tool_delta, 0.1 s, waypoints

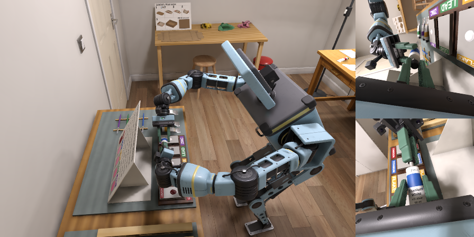R -78 831 863, 5 62 -78, -100 0 -6, 33. L -75 822 803, -6 20 98, -41 89 -21, 17. Base. Camera 972, -1 63 78, 100 1 0

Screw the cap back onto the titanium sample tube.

R503499502500501499498 L501500504500501575497 B500501500
